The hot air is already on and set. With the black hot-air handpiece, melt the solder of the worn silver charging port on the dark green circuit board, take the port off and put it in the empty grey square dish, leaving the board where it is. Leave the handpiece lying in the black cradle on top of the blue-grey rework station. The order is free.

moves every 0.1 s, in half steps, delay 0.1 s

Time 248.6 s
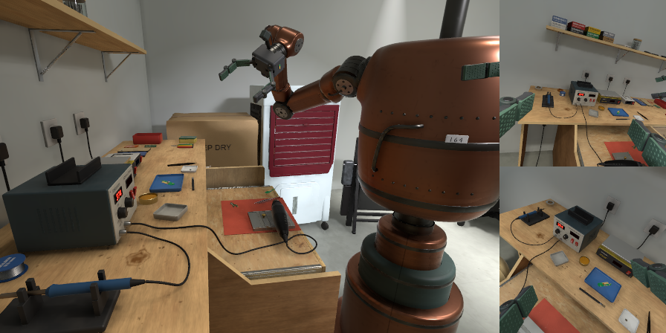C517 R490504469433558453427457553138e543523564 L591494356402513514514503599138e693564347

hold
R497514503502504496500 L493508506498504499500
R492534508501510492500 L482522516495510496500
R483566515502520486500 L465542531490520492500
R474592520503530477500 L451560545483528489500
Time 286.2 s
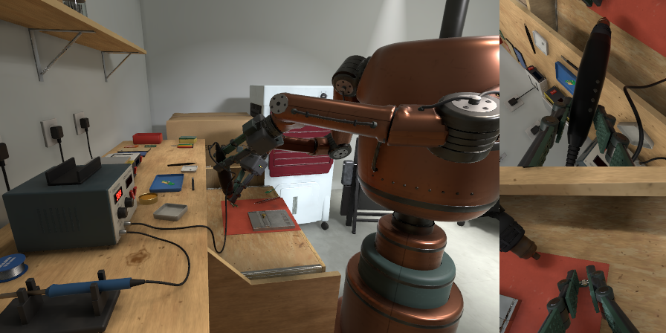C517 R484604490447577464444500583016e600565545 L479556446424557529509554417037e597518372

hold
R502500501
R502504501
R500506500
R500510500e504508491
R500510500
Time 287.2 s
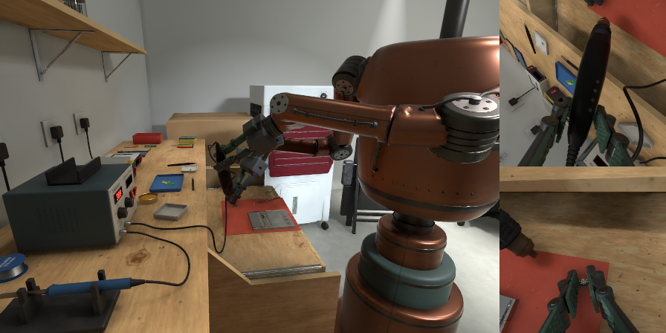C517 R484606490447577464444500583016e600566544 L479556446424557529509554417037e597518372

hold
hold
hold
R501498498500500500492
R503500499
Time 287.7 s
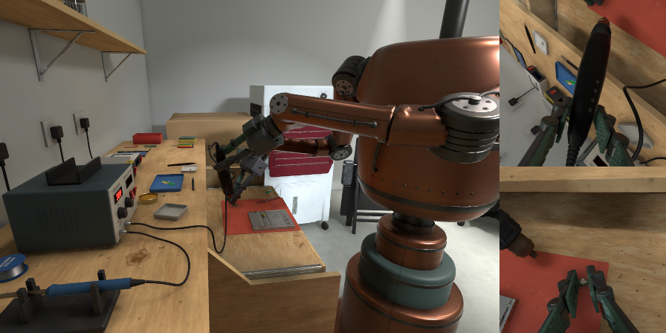C517 R484606490447577464444500583016e600566544 L479556446424557529509554417037e597518372

hold
hold
hold
hold
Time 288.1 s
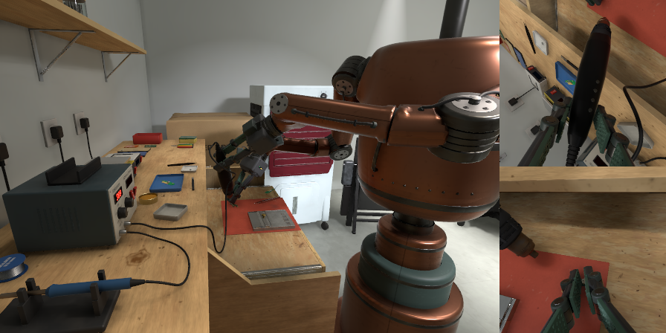C517 R484605490447577464444500583008e600566544 L479556446424557529509554417037e597518372

R500500500
R500496500
R500490500
R500474500
R500460500
R500462500
hold
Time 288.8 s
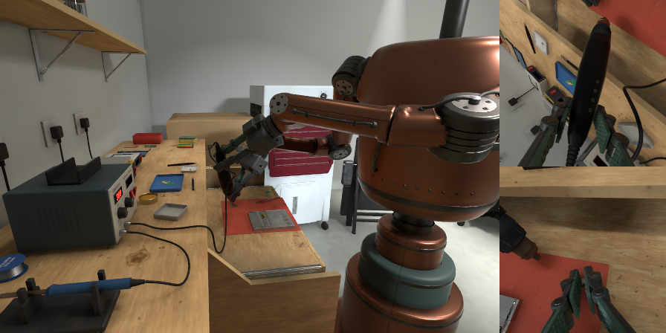C517 R484601490447577464444500583008e599565546 L479556446424557529509554417037e597518372

hold
hold
hold
R503476499 L508492480505498498500
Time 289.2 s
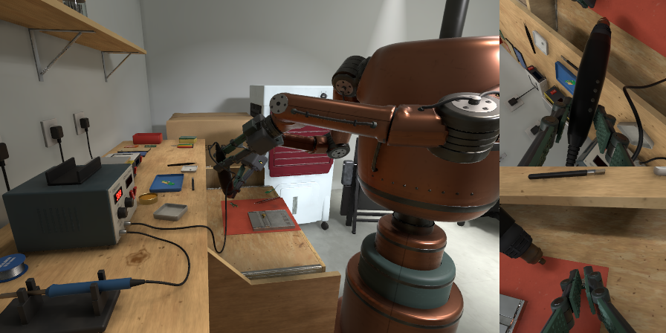C517 R484600490447577464444500583008e598565546 L479556446424557529509554417037e597518372

R504450500 L515486454509494495500
R504420500 L524480421517490490500
R505400498 L532478398523486486500
R499392491 L533480384529484482500
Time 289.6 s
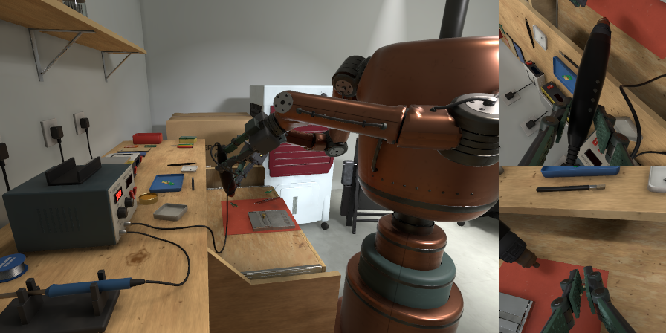C517 R484589490446577464444500583008e595562550 L482553436425559530515560421037e601519364

R494392478500502500500 L533486379533482479500
R482404456 L530494380535480478500e551526441
R471422434 L528502386535478478500e549530451
R462446415497504501500 L526506392535478478500
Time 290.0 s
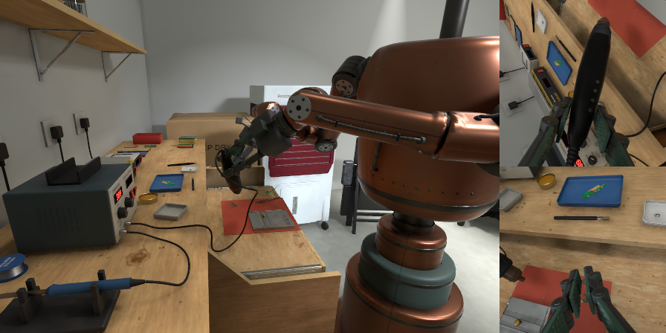C517 R482573484446577465445500584008e582559553 L487552417429562533531570436037e609522353

R456466404 L524508391535478478500
R452480398497504501500 L523508393536478476500
R451486395499504502500e384526434 L523506393536478476500
R451490395499504502500 L525506393535478478500
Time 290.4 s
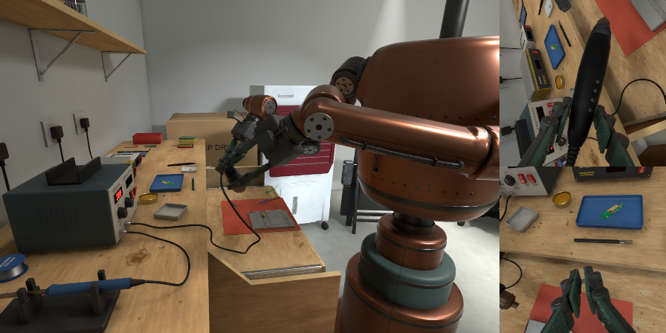C517 R474569468445576465447500585008e563563546 L490553399433564537548576456037e616526347

R451490395499506502500 L525508393535478478500
R450490397 L525508393535478478500
R451490395499504502500 L525508393535478478500
R450490397499504502500 L523506393535478478500
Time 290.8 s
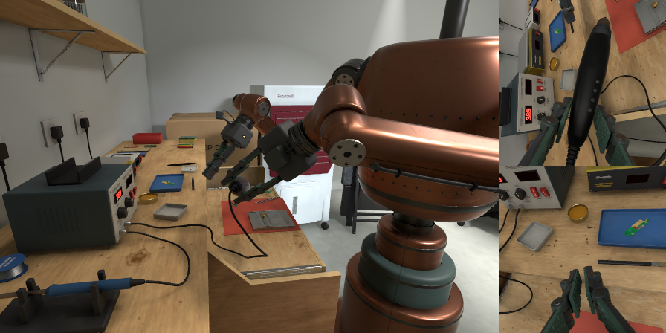C517 R466568451444576467449500586008e546565533 L494554382436565542561576477037e621528343

R451490395499504502500e419506408 L523508393535478478500
R452490396499504502500e427504405 L525508389535478478500
R452490396499504502500e432502402 L525510389533480479500
R452492396499504502500 L523512388529482482500
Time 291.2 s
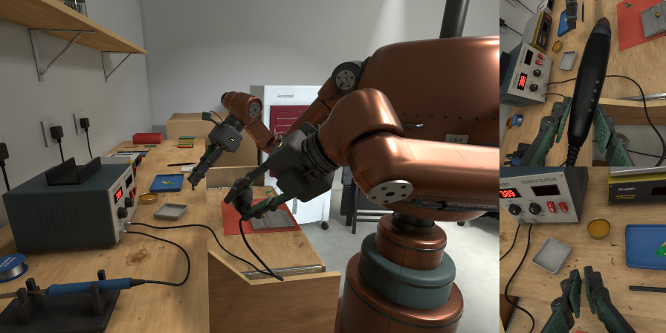C517 R458567434442575468451500587008e533566518 L498556364439564547572569500037e624528341

R454494398499504502500e433484422 L522512390524484484500
R456500408499504502500e438474442 L518512404518488488500
R461508421e453478452 L514510424513490490500
R473520441497502501500e476490464 L508506454
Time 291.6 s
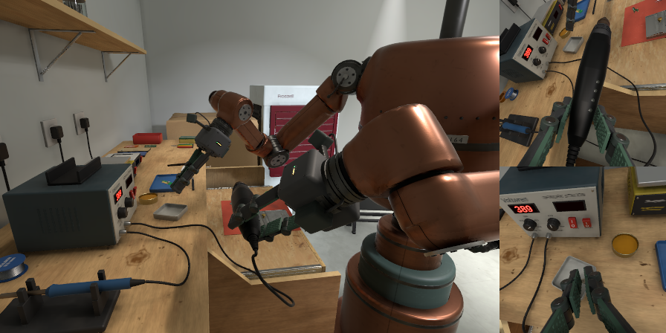C517 R450567419441575469454500589008e522563506 L501558348440562551577563513037e623525340

R481528457 L505502478503496497500
R490526476
hold
hold
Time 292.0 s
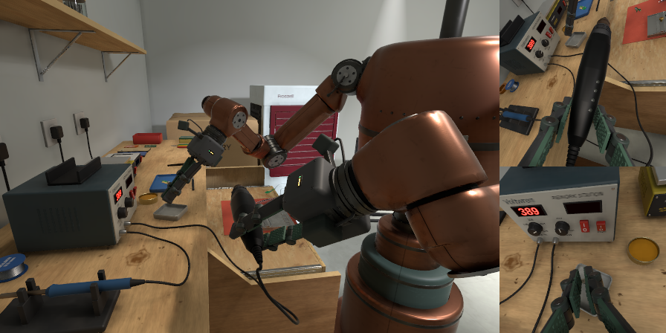C517 R448571413441574469454501589008e521563503 L501559345440563550577561515037e623524340

hold
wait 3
L500498500
R503496499
hold
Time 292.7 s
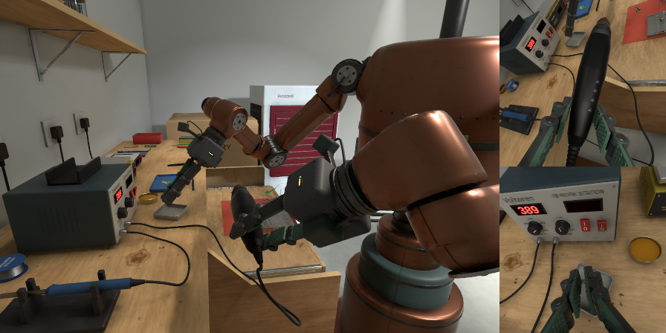C517 R448571413441574469454501589008e522563503 L501559345440563550577561515037e623524340

hold
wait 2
R501510503
R503520503
R503528503
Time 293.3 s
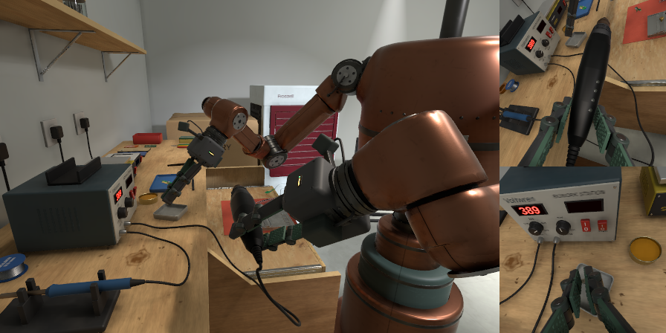C517 R448571413441574469454501589008e522563504 L501559345440563550577561515037e623524340

R503526503
R503518503
hold
hold
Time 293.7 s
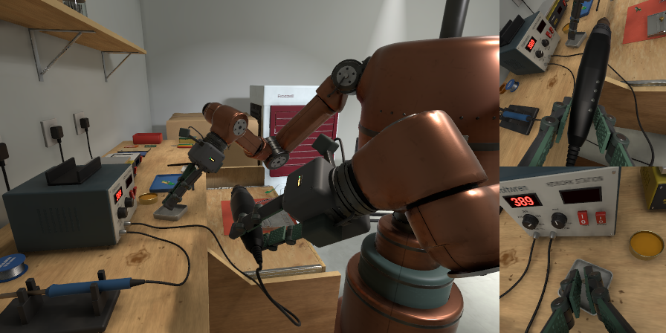C517 R448575414441574469454501589008e524565505 L501559345440563550577561515037e623524340

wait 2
R500500500
R500504500
R500508500
R502512501
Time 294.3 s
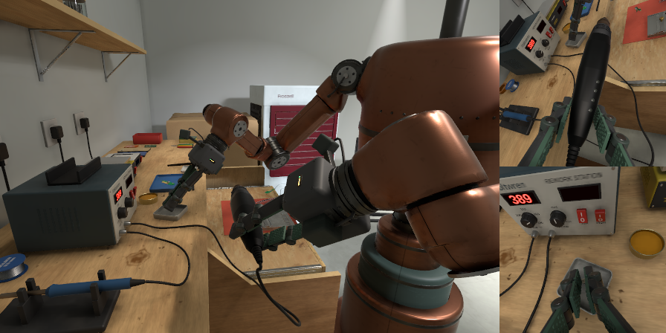C517 R448576414441574469454501589008e524565505 L501559345440563550577561515037e623524340

R502512501
R502512501
R500510500
R500512500
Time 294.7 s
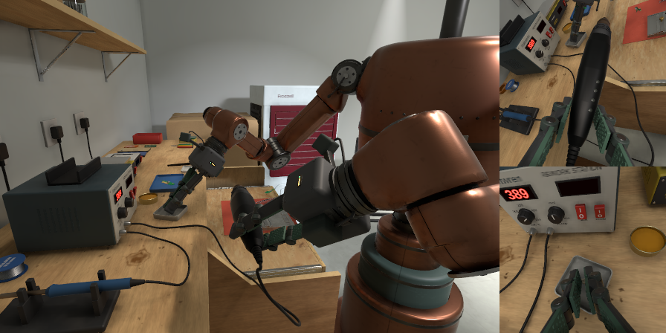C517 R448578414441574469454501589008e525565505 L501559345440563550577561515037e623524340

R500498500500500500507
hold
hold
R500498500
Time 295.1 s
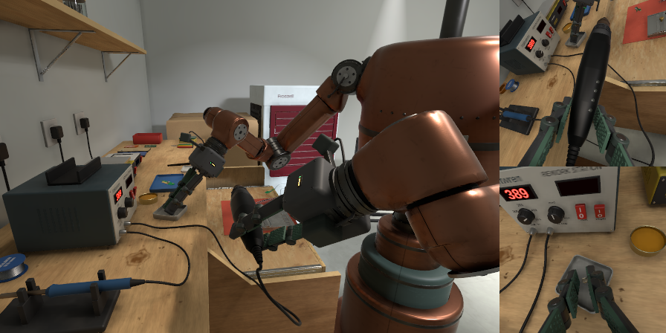C517 R448578414441574469454501589015e525565505 L501559345440563550577561515037e623524340

hold
hold
R500494500
R502488501500500500503
R502472501
